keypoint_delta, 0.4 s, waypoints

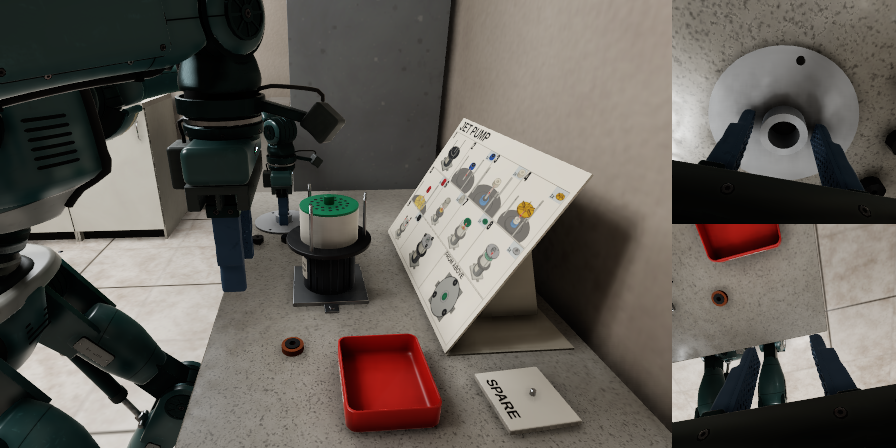R -92 187 343, 0 100 1, 8 1 -100, 50. L -127 384 942, 0 100 0, 8 0 -100, 56. Base. Camera 404, 0 40 92, 100 0 0

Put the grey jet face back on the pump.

R500500500 L500500500498500521501500479 B500500500
